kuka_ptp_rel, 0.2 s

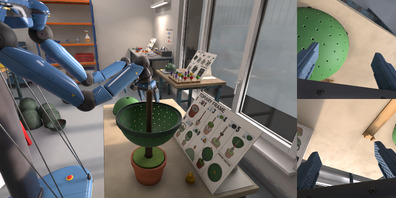R joints -17 37 86 6 -107 -22, 640 -19 214, 23 17 -96, -66 75 -2, 94. L joints 24 30 83 12 -107 -90, 592 398 132, 17 -15 -97, 93 36 10, 94. Torso joints 593. Base. Camera 426 -894 595, 21 90 -39, 97 -23 1

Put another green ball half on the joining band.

R: PTP_REL {A1 -5.21, A2 -0.36, A3 -3.75, A4 -1.97, A5 0.29, A6 -1.60}
L: PTP_REL {A1 -0.63, A2 0.23, A3 -0.96, A4 -2.48, A5 0.29, A6 -8.63}
L: GRIP(94.0)
